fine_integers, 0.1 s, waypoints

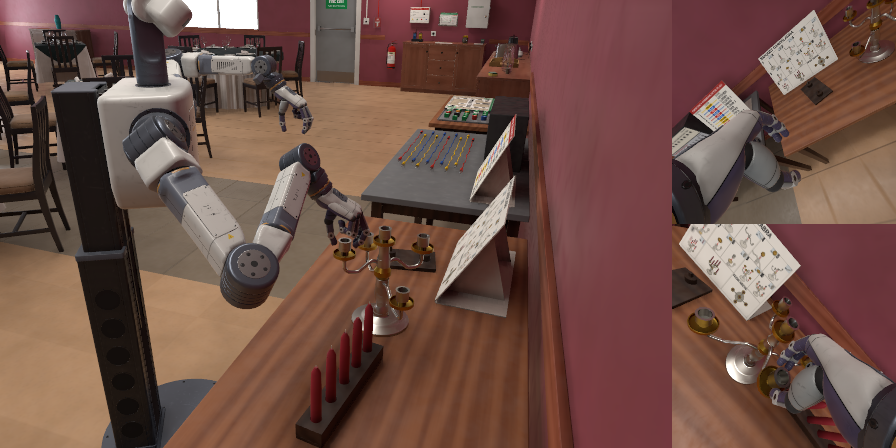R 473 -207 240, 0 0 -100, 96 -28 0, 36, tips 15 21 124, 24 72 125, 6 72 125, -10 41 63, -22 39 56. L 430 400 373, 0 0 -100, -91 42 0, 55, tips 15 -12 125, 24 -82 125, 6 -82 126, -10 -40 66, -21 -39 59. Base. Camera 223 -1291 769, 19 90 -40, 98 -20 2
47334,-20714,23957,25063,18873,39,3618,1458,2103,12423,2419,7197,12540,619,7245,12494,-1023,4117,6278,-2192,3945,5568,42961,40025,37276,-16851,26509,12,5527,1466,-1206,12473,2412,-8225,12536,636,-8241,12564,-1021,-4038,6601,-2125,-3938,5919,0,0,0

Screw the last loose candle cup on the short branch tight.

47268,-20850,23857,21623,22770,-82,3652,1451,2076,12397,2423,7260,12549,616,7340,12488,-1034,4044,6333,-2092,3945,5768,42966,39908,37297,-16735,26589,9,5533,1464,-1215,12475,2409,-8229,12534,633,-8244,12560,-1028,-4032,6599,-2086,-3926,5760,-3,-1,-3
